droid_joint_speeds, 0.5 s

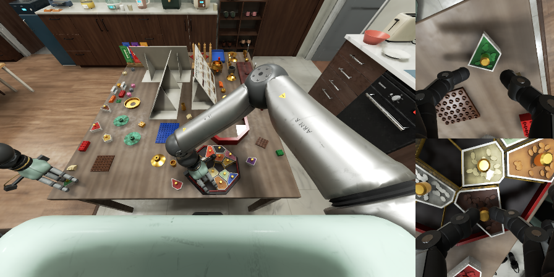R joints 93 -12 -123 100 -69 -1 -11, 358 25 62, 4 -22 -98, -85 -53 8, 8, tips 0 -14 144, 23 77 145, 0 12 147, -23 78 145. L joints 95 87 -124 69 -63 12 -40, 344 706 79, 0 -3 -100, 42 91 -3, 35, tips 0 27 145, 23 -100 132, 0 -26 147, -23 -99 133. Torso joints 790. Base. Head 0 56. Camera 126 4 725, 56 0 -83, 0 -100 0

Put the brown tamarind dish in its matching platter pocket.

[-0.02, 0.00, -0.01, -0.01, 0.01, -0.01, -0.01, 1.00, 0.000, 0.000, 0.000, 0.000, 0.000, 0.000, 0.000, 0.000, 0.000, 0.000, 0.000, 0.000, 0.00, 0.00, 0.00, 0.00, 0.00, 0.00, 0.00, 0.72, 0.000, 0.000, 0.000, 0.000, 0.000, 0.000, 0.000, 0.000, 0.000, 0.000, 0.000, 0.000, 0.000, 0.000, 0.000, 0.000, 0.00, 0.00]
